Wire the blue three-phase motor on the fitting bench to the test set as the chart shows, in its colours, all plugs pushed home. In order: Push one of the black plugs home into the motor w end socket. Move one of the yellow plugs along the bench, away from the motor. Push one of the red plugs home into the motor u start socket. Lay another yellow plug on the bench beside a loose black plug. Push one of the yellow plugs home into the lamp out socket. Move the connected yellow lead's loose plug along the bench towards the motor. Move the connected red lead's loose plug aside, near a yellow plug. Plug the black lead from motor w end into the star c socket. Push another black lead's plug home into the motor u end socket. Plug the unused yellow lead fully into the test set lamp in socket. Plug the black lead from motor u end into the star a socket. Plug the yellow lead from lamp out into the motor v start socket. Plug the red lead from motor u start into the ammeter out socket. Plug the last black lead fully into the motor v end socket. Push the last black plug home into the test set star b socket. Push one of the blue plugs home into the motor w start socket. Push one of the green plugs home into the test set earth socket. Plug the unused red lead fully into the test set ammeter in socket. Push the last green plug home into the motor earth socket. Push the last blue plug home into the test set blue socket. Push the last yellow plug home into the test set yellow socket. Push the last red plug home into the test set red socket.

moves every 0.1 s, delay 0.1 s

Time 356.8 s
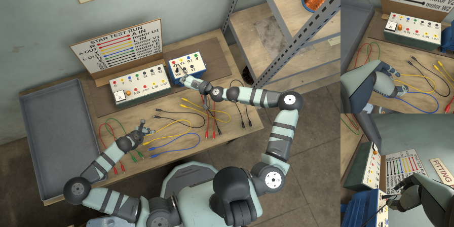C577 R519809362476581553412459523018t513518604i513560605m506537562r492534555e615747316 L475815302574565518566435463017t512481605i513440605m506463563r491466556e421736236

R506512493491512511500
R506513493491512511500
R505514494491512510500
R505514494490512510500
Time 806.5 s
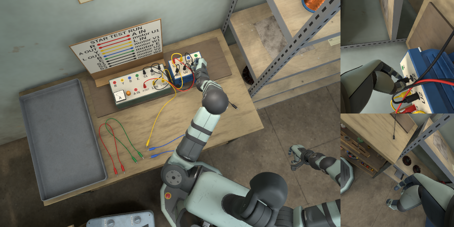C577 R644825271502594466491534594017t512519604i513560605m506536562r492534555e657712225 L527816387445571543444507417002t512471604i514452606m506462552r492464547e537722310

L500503498t502483494i502519492
L500503496t503481493i502521491
L498502495t504481492i502521490
L496502496
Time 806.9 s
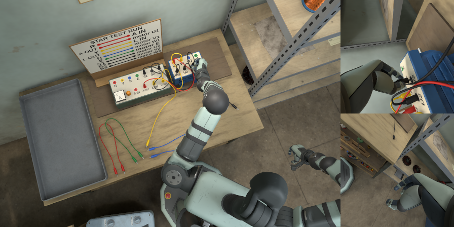C577 R644825271502594466491534594017t512519604i513560605m506536562r492534555e657712225 L528816387445571544444507417001t511470604i514452606m506462552r492464547e538722310

L495502498t505481492
L495502499
L496502501
L497503502t502480492
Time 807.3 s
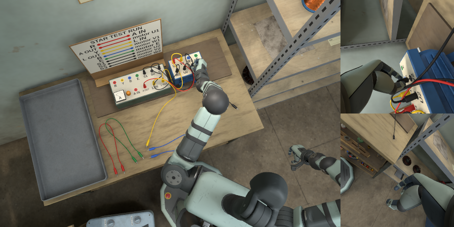C577 R644825271502594466491534594017t512519604i513560605m506536562r492534555e657712225 L527816386445571544444507418001t513470604i513452606m506462552r492464547e537722310

L499502501
hold
L499501500
hold
